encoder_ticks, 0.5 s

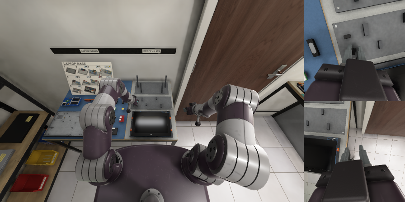R joints 22 -3 78 86 -69 -20 36, 432 -260 140, 52 14 -84, 26 -97 0, 30. L joints -2 55 33 71 -75 -9 56, 567 141 24, 39 -16 -91, -38 -93 0, 19. Torso joints 785. Base. Head 0 55. Camera 12 0 847, 57 0 -82, 0 -100 0
2295,2010,2936,3023,1259,1819,2457,30,2029,2677,2419,2855,1191,1946,2689,19,785,0,0,2048,2047,2673

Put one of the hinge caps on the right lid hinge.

2293,2013,2933,3022,1257,1821,2460,30,2029,2685,2413,2854,1188,1947,2692,9,785,0,0,2048,2047,2673
